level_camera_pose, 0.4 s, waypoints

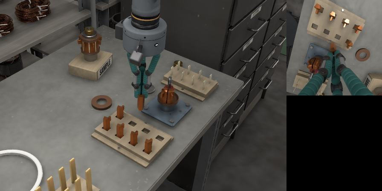R 19 586 751, -1 100 0, -85 0 -52, 6. Camera 689, 3 62 78, 100 -4 0
R505647438499600500415500448006

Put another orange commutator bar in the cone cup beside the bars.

R507647443500600500483500401000
